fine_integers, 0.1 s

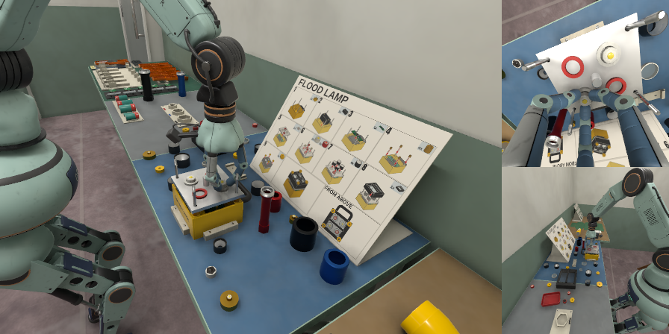R 343 -368 104, 1 0 -100, 77 64 0, 16, tips 0 -16 146, 13 7 146, -15 9 146. Base. Camera 124 -820 459, 46 71 -53, 85 -52 5
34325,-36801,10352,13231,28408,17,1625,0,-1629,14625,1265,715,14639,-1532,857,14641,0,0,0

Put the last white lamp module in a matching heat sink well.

34328,-36803,10316,13230,28407,14,2195,0,-2029,14625,1665,915,14639,-1832,1057,14641,-4,-5,0
